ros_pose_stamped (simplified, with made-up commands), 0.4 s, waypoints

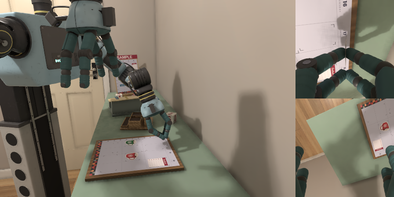R 400 -283 322, 0 0 -100, 0 100 0, 112, tips 19 -66 131, 19 66 131, -19 66 131, -19 -66 131. L 496 -23 70, 39 -13 -91, 88 34 33, 0, tips 19 7 130, 19 -5 130, -19 -3 130, -19 8 130. Base. Camera 597 -616 367, -24 94 -26, 97 24 -3
right_pose: {position: {x: 0.4003, y: -0.2830, z: 0.3220}, orientation: {x: 0.000, y: -1.000, z: -0.001, w: 0.001}}
right_gripper: {position: 0.1117}
right_thumb: {thumb_x: 0.0186, thumb_y: -0.0658, thumb_z: 0.1312}
right_index: {index_x: 0.0186, index_y: 0.0657, index_z: 0.1312}
right_middle: {middle_x: -0.0186, middle_y: 0.0657, middle_z: 0.1312}
right_ring: {ring_x: -0.0186, ring_y: -0.0657, ring_z: 0.1312}
left_pose: {position: {x: 0.4960, y: -0.0227, z: 0.0700}, orientation: {x: 0.571, y: 0.794, z: 0.064, w: 0.200}}
left_gripper: {position: 0.0000}
left_thumb: {thumb_x: 0.0187, thumb_y: 0.0069, thumb_z: 0.1296}
left_index: {index_x: 0.0186, index_y: -0.0046, index_z: 0.1304}
left_middle: {middle_x: -0.0186, middle_y: -0.0033, middle_z: 0.1302}
left_ring: {ring_x: -0.0186, ring_y: 0.0077, ring_z: 0.1302}
base: {forward: 0.0000, left: 0.0000, turn_left: 0.000}

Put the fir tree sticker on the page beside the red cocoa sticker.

right_pose: {position: {x: 0.4005, y: -0.2824, z: 0.3221}, orientation: {x: 0.000, y: -1.000, z: 0.000, w: 0.000}}
left_pose: {position: {x: 0.4621, y: -0.0366, z: 0.0461}, orientation: {x: 0.567, y: 0.812, z: -0.025, w: 0.140}}
left_gripper: {position: 0.0003}
left_thumb: {thumb_x: 0.0187, thumb_y: -0.0008, thumb_z: 0.1260}
left_index: {index_x: 0.0186, index_y: 0.0099, index_z: 0.1227}
left_middle: {middle_x: -0.0186, middle_y: 0.0106, middle_z: 0.1231}
left_ring: {ring_x: -0.0186, ring_y: -0.0067, ring_z: 0.1228}
base: {forward: 0.0002, left: -0.0002, turn_left: -0.001}
